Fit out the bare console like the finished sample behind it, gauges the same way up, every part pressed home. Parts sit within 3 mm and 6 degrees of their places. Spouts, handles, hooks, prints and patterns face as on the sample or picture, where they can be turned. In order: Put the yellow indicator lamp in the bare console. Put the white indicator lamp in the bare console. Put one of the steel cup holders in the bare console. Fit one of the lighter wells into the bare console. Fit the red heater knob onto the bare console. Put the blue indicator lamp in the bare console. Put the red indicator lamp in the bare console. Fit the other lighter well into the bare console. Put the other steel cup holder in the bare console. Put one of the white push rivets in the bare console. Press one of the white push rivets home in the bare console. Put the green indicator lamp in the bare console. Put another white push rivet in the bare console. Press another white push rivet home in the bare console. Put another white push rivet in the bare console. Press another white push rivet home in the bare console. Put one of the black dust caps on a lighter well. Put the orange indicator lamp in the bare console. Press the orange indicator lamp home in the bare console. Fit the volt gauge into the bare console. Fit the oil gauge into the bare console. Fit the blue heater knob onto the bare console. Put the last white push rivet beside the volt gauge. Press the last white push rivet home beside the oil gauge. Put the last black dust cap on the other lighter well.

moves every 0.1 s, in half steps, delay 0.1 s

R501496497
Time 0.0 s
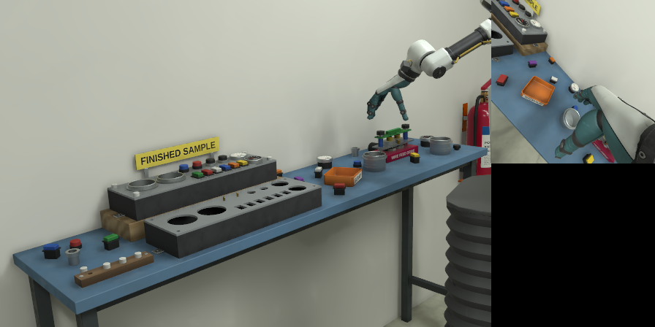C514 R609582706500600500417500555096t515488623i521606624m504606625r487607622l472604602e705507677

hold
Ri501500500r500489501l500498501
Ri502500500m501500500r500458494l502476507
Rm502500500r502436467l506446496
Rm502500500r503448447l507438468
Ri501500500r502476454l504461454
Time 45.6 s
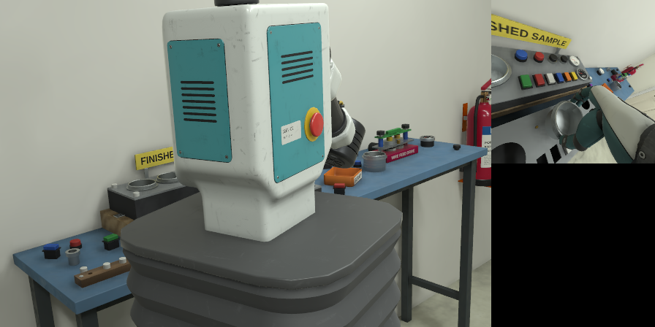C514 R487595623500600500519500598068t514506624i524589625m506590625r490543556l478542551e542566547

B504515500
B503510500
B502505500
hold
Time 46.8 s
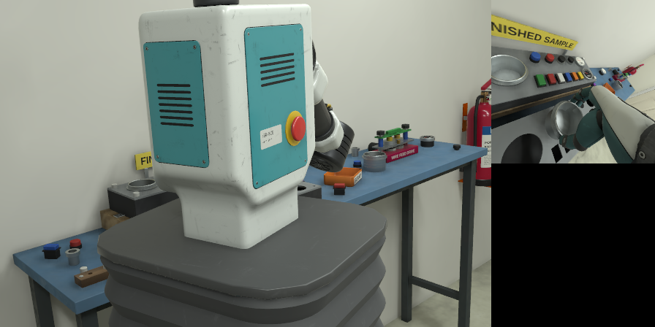C514 R482595619500600500519500598068t514506624i524589625m506590625r490543556l478542551e538566544

R490496485500502500500
R479496468500506500500
R464498445500510500500
R451502427500514500500
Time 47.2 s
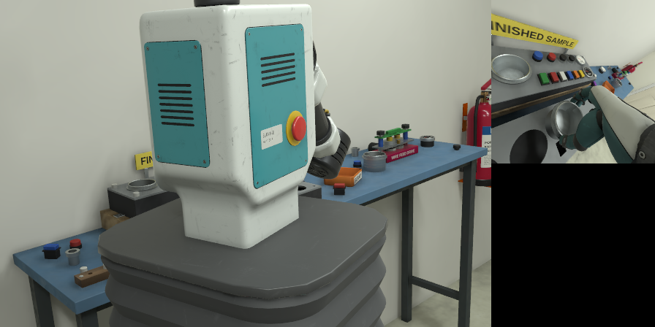C514 R478595612499600500523500597068t514506624i524589625m506590625r490543556l478542551e533572540

R453514431499514498500
R462526446499510498500
R479528468500506500500
R494522487
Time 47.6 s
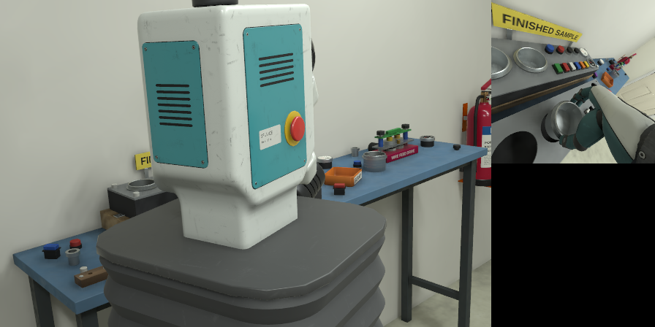C514 R470600601500600500531500595068t514506624i524589625m506590625r490543556l478542551e520584530

R501512497
hold
hold
hold
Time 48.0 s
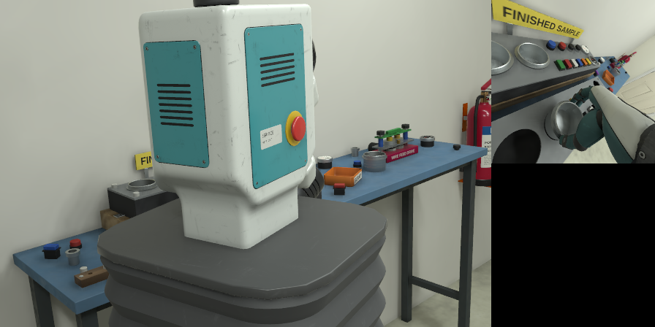C514 R470602601500600500531500595068t514506624i524589625m506590625r490543556l478542551e520584529

R498500497500500496500
R497504499497498492500
R497506499500494496500
R499508498499488498500
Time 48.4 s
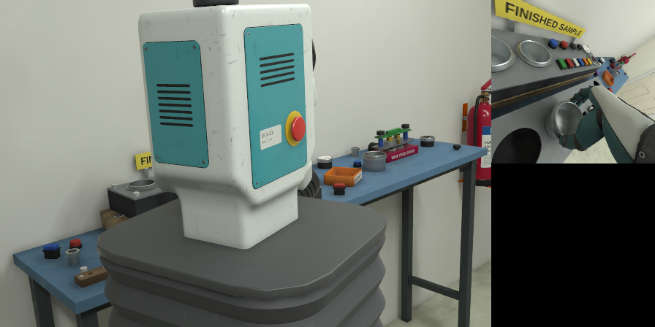C514 R470603601503600499529500596068t514506624i524589625m506590625r490543556l478542551e518585528

R501510497500480500500
R501512497500474500500
R501516497500474500500
R501518497498480501500
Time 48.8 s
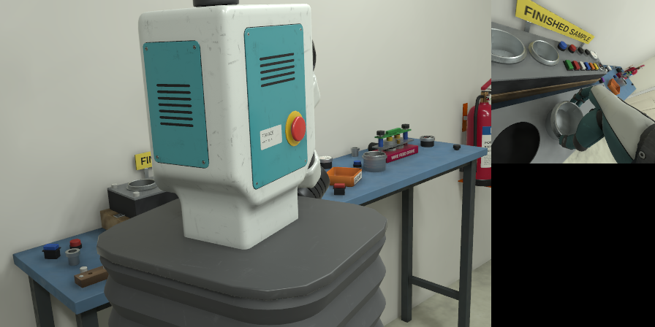C514 R470605601503600500513499599068t515506624i523588625m506589625r490543556l478542551e524584528

R501514497498488501500
hold
R498504497
hold
R498506497
R498512497499500503500t500533496m501482497
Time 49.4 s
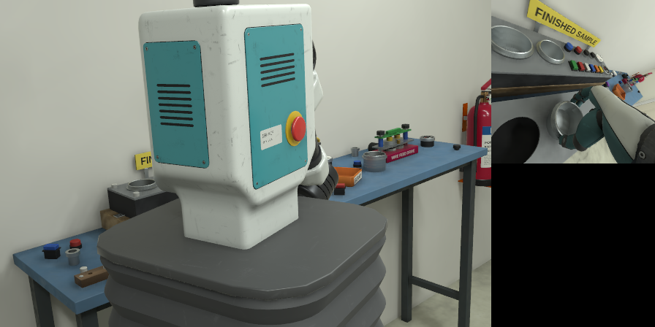C514 R470606601503600500508500600068t515506624i523588625m506589625r490543556l478542551e527583529

R500522496499500506500
R501530497
R501536497498498501500
R500536496t504539493i498481499m500479495
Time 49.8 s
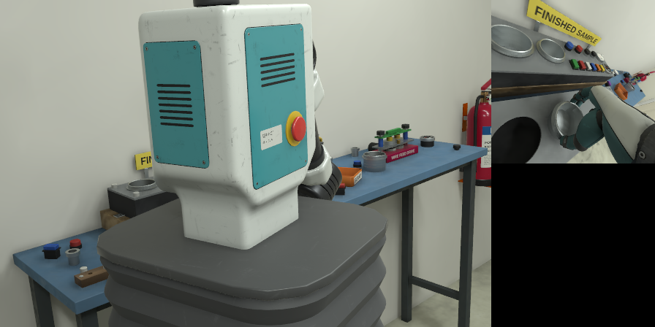C514 R470609601500600500508500600068t512505624i523588625m506589625r490543556l478542551e529584527

R500534496t505542492i498480499m500478495
R501532494i498479499
R501530494
R501528494
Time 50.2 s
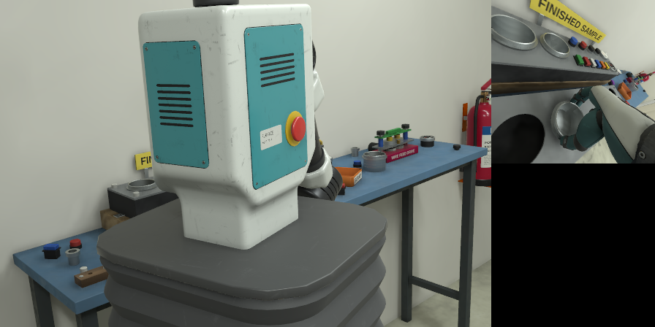C514 R470614601500600501507499600068t513506624i524588626m506590625r490543556l478542551e529585525

R502528492
R503530493t505539493i498481499m499480497
Rt504537494i498482499
Rt504535495m500481498
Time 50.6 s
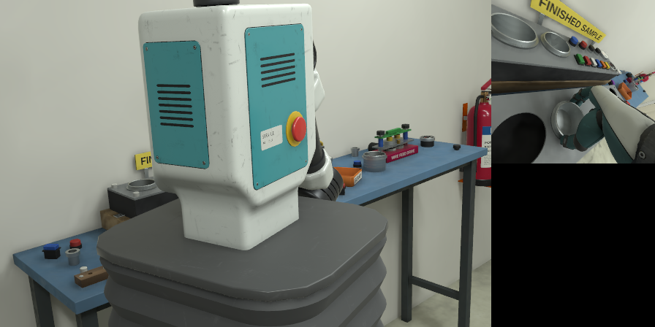C514 R470615601500600502507498600068t513506624i524589626m506590625r490543556l478542551e529585525

Rt504534495i499483499
R501528494t504533496m500482498
R502520496i499484499
R501510497t504532496
R501502497497502499500
R501498497t503525498i499488500m500487499
